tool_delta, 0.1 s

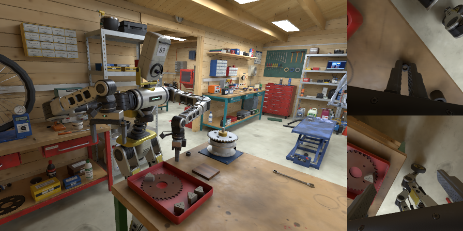R -248 288 674, 0 100 0, -100 0 7, 110. L 33 482 899, 0 100 0, 15 0 99, 12. Base. Camera 500, 1 26 97, 100 -3 0

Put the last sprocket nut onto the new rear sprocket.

R500500500 L490506461500500487488 B500500500
